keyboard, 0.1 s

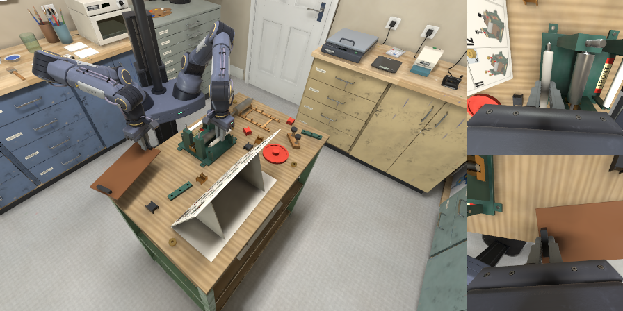R -333 666 648, 0 100 0, -39 0 -92, 12. L -32 674 719, 0 100 1, -78 0 63, 15. Base. Camera 777, 3 74 67, 100 -4 0

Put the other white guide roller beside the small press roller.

R> x12 L> d1 f2 x7
